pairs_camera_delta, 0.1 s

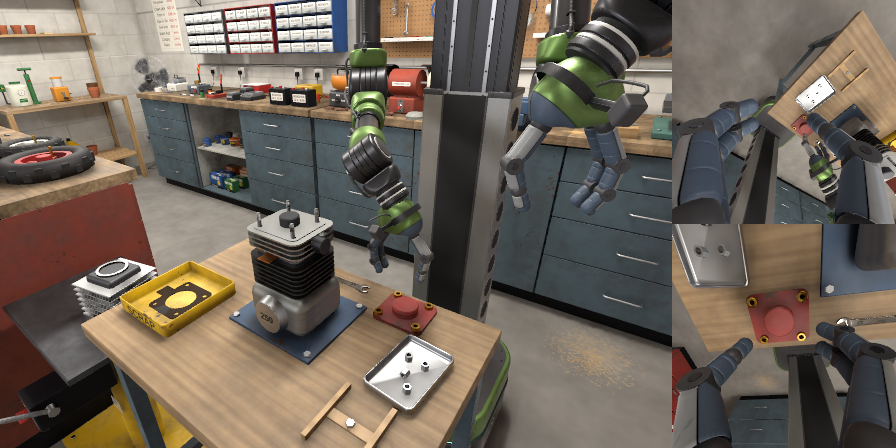R 131 93 792, 7 91 41, -78 -21 59, 70, tips 0 -44 146, 12 43 147, -12 43 146. L 256 -30 456, 4 90 43, -100 3 4, 53, tips 0 35 146, 12 -36 146, -12 -36 147. Base. Camera 549, -4 -90 -44

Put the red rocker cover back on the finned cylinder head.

R: position x=+16 y=+41 z=+16 rotation rx=+1.4 ry=-1.3 rz=+1.2 grip=+1 thumb thumb_x=+0 thumb_y=+0 thumb_z=+0 index index_x=+0 index_y=+0 index_z=+0 middle middle_x=+0 middle_y=+0 middle_z=+0 | L: position x=+0 y=+0 z=+0 thumb thumb_x=+0 thumb_y=+0 thumb_z=+0 index index_x=+0 index_y=+0 index_z=+0 middle middle_x=+0 middle_y=-1 middle_z=+0 | base forward=+0 left=+0 turn_left=+0.0
